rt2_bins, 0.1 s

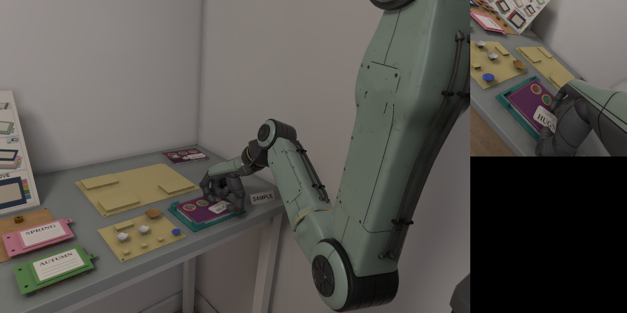R 506 -70 8, 2 1 -100, 97 25 2, 25, tips 22 25 129, 22 87 131, 8 53 89, -13 48 79. Base. Camera -110 393 461, 72 -58 -37, -60 -80 8

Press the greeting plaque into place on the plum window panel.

0 128 128 127 128 128 128 198 128 128 128 128 128 128 128 128 128 128 128 128 128 128 128
